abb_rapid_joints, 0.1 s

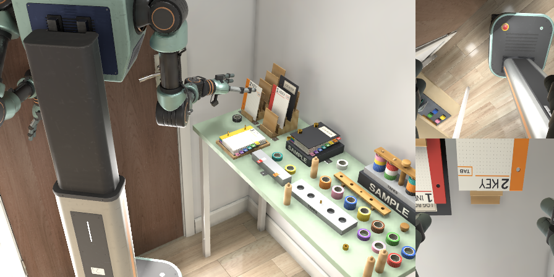R joints -5 -1 83 -83 -44 0, 535 -393 187, 69 -69 -24, 70 72 -6, 118, tips 0 -68 146, 12 67 147, -12 67 147. L joints -53 1 136 0 -83 90, 139 243 138, -1 1 -100, -2 -100 -1, 126, tips 0 75 145, 12 -74 147, -12 -74 147. Torso joints 911. Base. Camera -1242 -590 1206, 80 15 -58, 17 -98 -2
T_ROB_R: MoveAbsJ [-5.0,-0.8,83.0,-83.3,-43.9,-0.3], vmax, fine, tool0;
T_ROB_R: g_MoveTo 118.2;
T_ROB_R: Set_thumb [0.0,-68.4,145.6];
T_ROB_R: Set_index [11.5,67.2,146.7];
T_ROB_R: Set_middle [-11.5,66.5,146.7];
T_ROB_L: MoveAbsJ [-53.1,1.3,135.6,0.2,-82.8,89.8], vmax, fine, tool0;
T_ROB_L: g_MoveTo 126.1;
T_ROB_L: Set_thumb [0.0,75.1,145.4];
T_ROB_L: Set_index [11.5,-74.1,146.5];
T_ROB_L: Set_middle [-11.5,-74.1,146.5];
Set_torso [910.6];
Set_base [0.0,0.0,0.0];

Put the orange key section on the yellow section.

T_ROB_R: MoveAbsJ [2.8,-1.0,69.3,-95.7,-47.8,16.1], vmax, fine, tool0;
T_ROB_R: g_MoveTo 117.7;
T_ROB_R: Set_thumb [0.0,-68.3,145.6];
T_ROB_R: Set_index [11.5,66.5,146.8];
T_ROB_R: Set_middle [-11.5,66.4,147.0];
T_ROB_L: MoveAbsJ [-53.1,1.1,135.6,0.1,-82.9,89.6], vmax, fine, tool0;
